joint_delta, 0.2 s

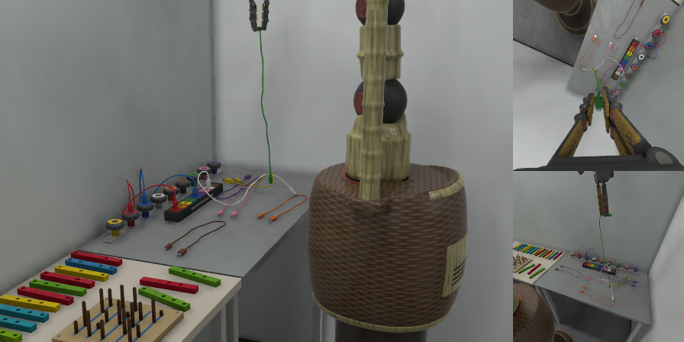R joints 23 4 5 88 -5 75 29, 527 -237 578, 10 -13 -99, 78 63 0, 16. Torso joints 296. Base. Camera -596 1581 734, 51 -81 -28, -85 -53 0

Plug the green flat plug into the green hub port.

R459473504525498504541484 B500500500
